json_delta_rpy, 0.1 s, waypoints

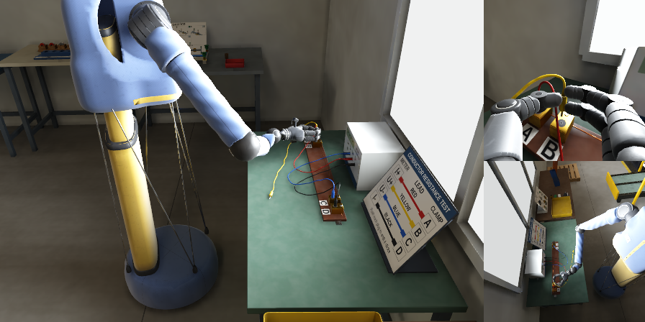R 847 -50 104, 96 23 -14, 24 -97 3, 3, tips 0 -15 159, 15 9 160, -15 12 161. Base. Camera 100 -1806 1066, 16 84 -52, 98 -21 -3

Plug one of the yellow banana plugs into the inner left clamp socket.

{"arm": {"position": {"x": -2.1, "y": 0.1, "z": -4.0}, "grip": 0.00, "thumb": {"thumb_x": 0.0, "thumb_y": 12.5, "thumb_z": -7.6}, "index": {"index_x": 0.0, "index_y": -8.7, "index_z": -5.0}, "middle": {"middle_x": 0.0, "middle_y": -11.5, "middle_z": -6.5}}, "base": {"forward": 0.2, "left": 0.4, "turn_left": 0.0}}
